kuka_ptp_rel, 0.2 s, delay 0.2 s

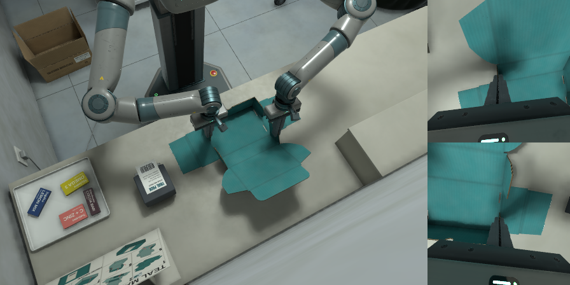R joints 67 35 -86 113 67 -88 77, 530 -139 896, 4 0 -100, 1 -100 0, 2. L joints 84 29 -105 101 68 -68 78, 642 104 917, 23 -5 -97, -1 -100 5, 2. Torso joints 801. Base. Camera 971 -382 2084, -31 19 -93, 42 91 5

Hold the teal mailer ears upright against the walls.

R: GRIP(0.0)
L: PTP_REL {A1 -2.66, A2 0.70, A3 -1.47, A4 6.08, A5 -14.08, A6 -4.33, A7 7.66}
L: GRIP(0.0)
